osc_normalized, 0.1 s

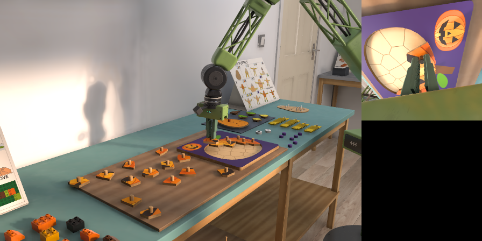R 776 -164 59, 1 0 -100, 64 -76 1, 11. Base. Camera 1265 1012 497, -29 -92 -28, -96 30 0

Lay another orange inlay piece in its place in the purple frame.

[-0.013, -0.006, -0.030, 0.000, 0.000, 0.000, 0.84, 0.000, 0.000, 0.000]
